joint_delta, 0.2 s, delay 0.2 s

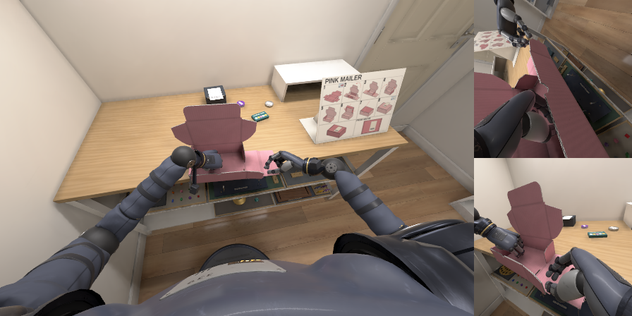R joints -13 43 -2 112 88 -43 -1, 428 -199 864, -2 74 -67, 97 17 16, 6, tips 15 36 124, 23 57 125, 7 57 125, -10 40 66, -22 39 59. L joints 30 22 -49 104 34 -71 -41, 506 37 821, 42 21 -88, -11 98 18, 4, tips 15 -37 125, 23 -54 124, 6 -57 126, -10 -40 66, -21 -39 60. Torso joints 711. Base. Head -10 55. Camera 118 -12 1413, 57 -10 -81, -18 -98 0

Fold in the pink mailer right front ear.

R401454501529538528399499t500500500i500500500m500500500r500500500l500500500 L497497495482501510494517t501499499i507465504m500500500r500500500l500501500 B500500500
